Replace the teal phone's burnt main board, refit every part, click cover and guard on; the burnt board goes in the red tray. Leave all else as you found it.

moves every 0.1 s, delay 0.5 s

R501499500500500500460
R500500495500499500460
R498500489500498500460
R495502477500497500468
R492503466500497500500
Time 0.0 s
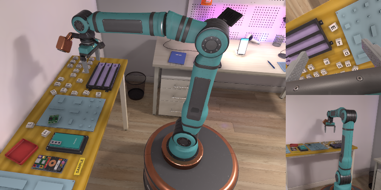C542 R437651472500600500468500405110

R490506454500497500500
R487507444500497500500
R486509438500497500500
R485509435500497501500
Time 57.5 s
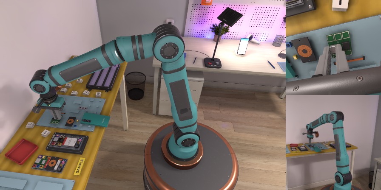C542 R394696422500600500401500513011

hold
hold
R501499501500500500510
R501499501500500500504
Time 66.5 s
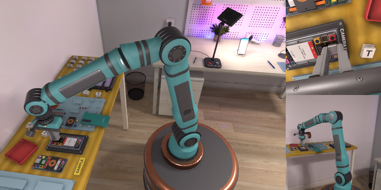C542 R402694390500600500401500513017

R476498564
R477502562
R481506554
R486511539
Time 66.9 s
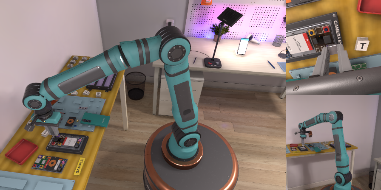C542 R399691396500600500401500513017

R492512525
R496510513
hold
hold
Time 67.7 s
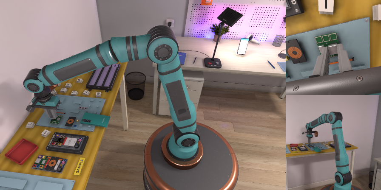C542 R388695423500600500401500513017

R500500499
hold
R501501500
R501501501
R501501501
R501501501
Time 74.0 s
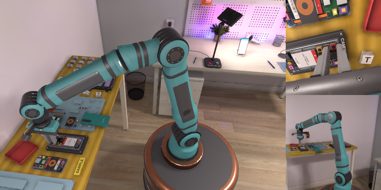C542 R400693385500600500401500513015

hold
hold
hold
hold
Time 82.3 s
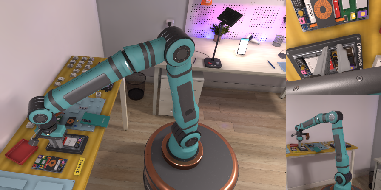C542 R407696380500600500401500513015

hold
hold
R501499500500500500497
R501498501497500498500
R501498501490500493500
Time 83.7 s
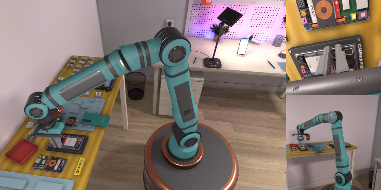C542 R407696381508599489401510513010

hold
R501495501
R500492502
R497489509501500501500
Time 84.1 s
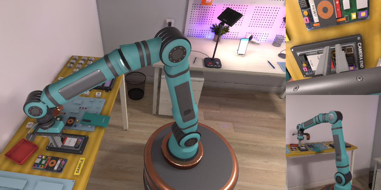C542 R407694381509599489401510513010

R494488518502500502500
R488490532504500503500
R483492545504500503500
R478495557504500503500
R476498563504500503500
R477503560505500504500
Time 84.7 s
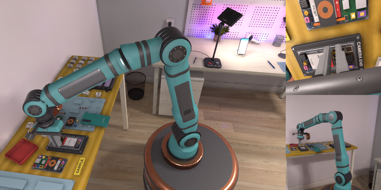C542 R407693381509599489401510513010

R480508552505500504500
R485512538505501504500
R491514525505500503500
R496510514
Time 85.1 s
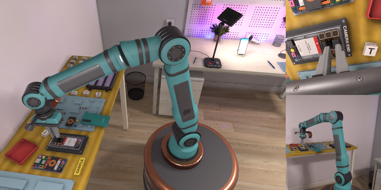C542 R402690393506600493401507513010

R499505506502500502500
hold
hold
hold
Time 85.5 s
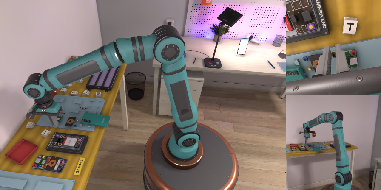C542 R395693410502600497401503513010

R501500500
R502501500500499500500
R502503500
R502503500
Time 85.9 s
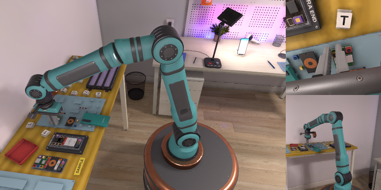C542 R393696413500600500401500514010

R501503501
R501503501
hold
hold
hold
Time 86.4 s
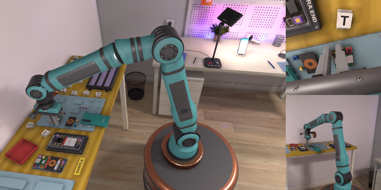C542 R393696413500600500401500513010

hold
R501499500500500500505
hold
hold
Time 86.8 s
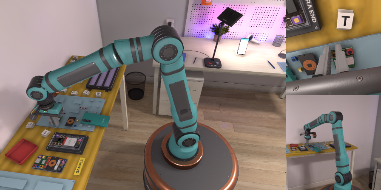C542 R393698413500600500401500513010

hold
R501497501
R501495501
R501492501
R501489500
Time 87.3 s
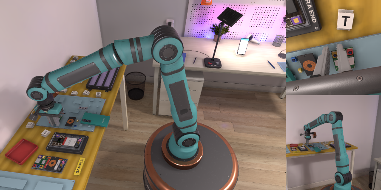C542 R393698413500600500401500513015

R502486497
R505483492
R510483482
R516485470
R519491462500500500503
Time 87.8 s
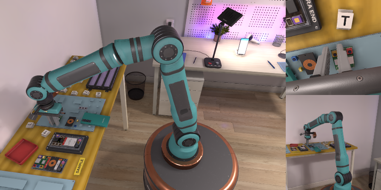C542 R393697413500600500401500513015

R520498460
R517503466
R513507475
R508506485
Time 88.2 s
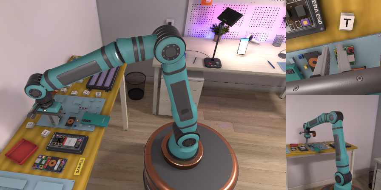C542 R395692410500600500401500513015

R505504493
hold
hold
R501499500500499500500
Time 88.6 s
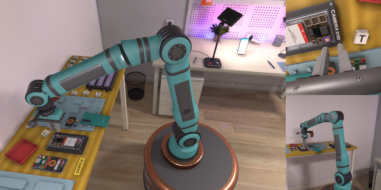C542 R401692398500600501401500513018

hold
hold
R501501500
R501503500
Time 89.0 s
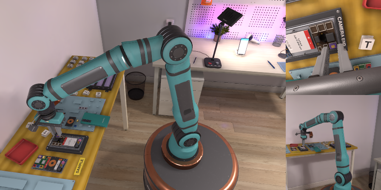C542 R402693396500600500401500513018

R501505500
R501506500
R501505501
R501503501
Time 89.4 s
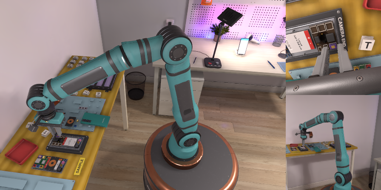C542 R402693395500600500401500512018

R501501501
hold
hold
hold
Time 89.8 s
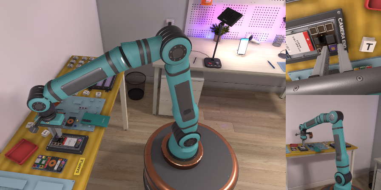C542 R402695395500600500401500512018

R501499500500500501493
hold
hold
hold
R501499500503500502500
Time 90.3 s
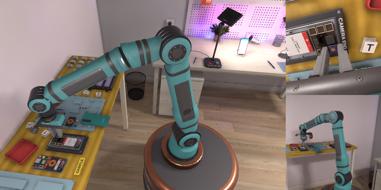C542 R402696395500600500401500512018

R501499500510500506497
R501498500513500508500
R501497500511500506500
R501495501
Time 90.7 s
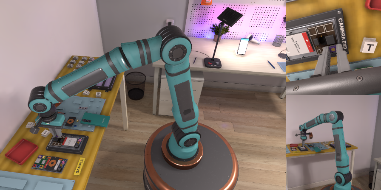C542 R402696395500600500401499512014

R501493501
R501493501
hold
R501497500
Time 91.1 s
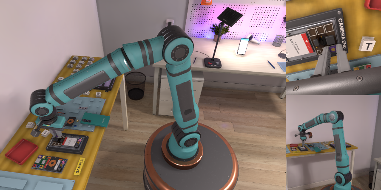C542 R402696395494599510401493512014

hold
hold
R501495501
R501493502
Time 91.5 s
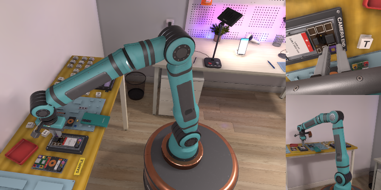C542 R402695395492599513401491511014

R499489506499500500500
R497489513498500499500
R492489524497500498500
R487492534496500498500
R483494544496501498500
R481497550496501498500
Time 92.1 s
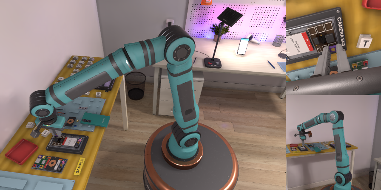C542 R402694395493599513401491511014

R480498553496501498500
R480500553496500498500
R482504548496500498500
R485508541497500498500
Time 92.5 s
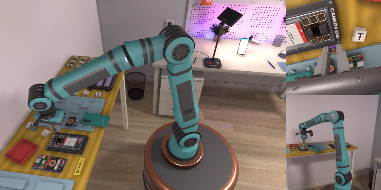C542 R400691401494599510401493512014

R490511529497500498500
R495512518497500499500
R498508509
R500504504
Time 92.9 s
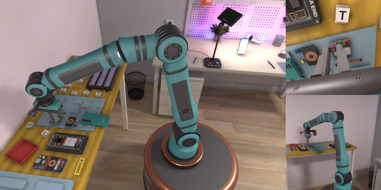C542 R393691417497600505401496513014

hold
hold
R501500500500501500500
R501501500
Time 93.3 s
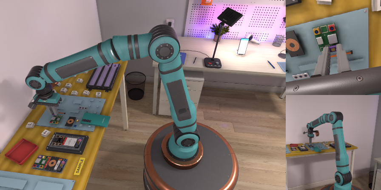C542 R388694427499600501401499513014

R501503501
R501504501
R501504501
hold
R501501500
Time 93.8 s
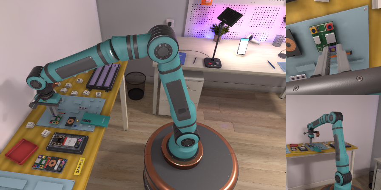C542 R388695428499600500401499513014

hold
hold
hold
R501499501500501500505
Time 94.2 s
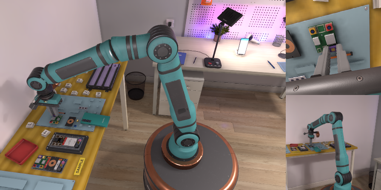C542 R388697428500600500401499513014

hold
hold
R501497500
R501494500
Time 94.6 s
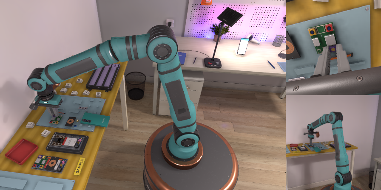C542 R388697428499600500401499513014

R501490500
R502487500
R504485494500499500500
R506483486
R510485472
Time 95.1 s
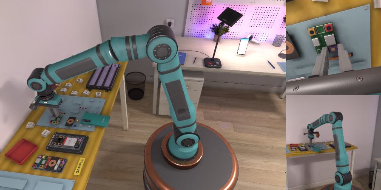C542 R388698428500600500401500514019

R514488460499499500500
R517493450
R519496445
R520498442500499500500
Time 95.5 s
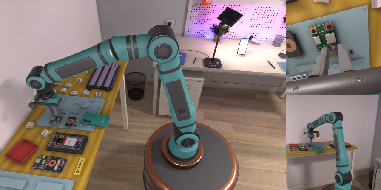C542 R388695428500600501401500514019

R521499442
R519501447500499500500
R516503455499499500500
R512507467
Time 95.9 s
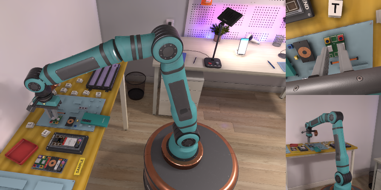C542 R392691417500600500401500513019

R509508478499499500500
R506506488
R503503495
hold
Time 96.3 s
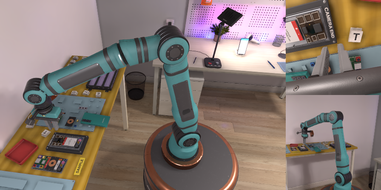C542 R398691399500600501401499512019

R501499500
hold
hold
R501500500
